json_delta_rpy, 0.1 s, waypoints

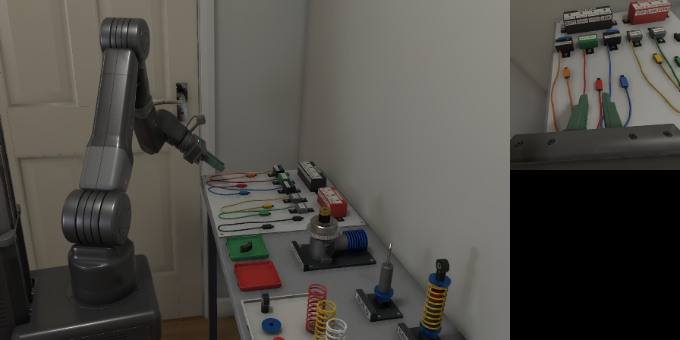R 442 413 898, 76 -15 -63, -19 -98 0, 20. Base. Camera 67 -1015 1503, 30 87 -39, 95 -32 2

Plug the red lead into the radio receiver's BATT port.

{"arm": {"position": {"x": 4.7, "y": -1.6, "z": -5.0}}, "base": {"forward": 0.1, "left": -0.7, "turn_left": 0.0}}
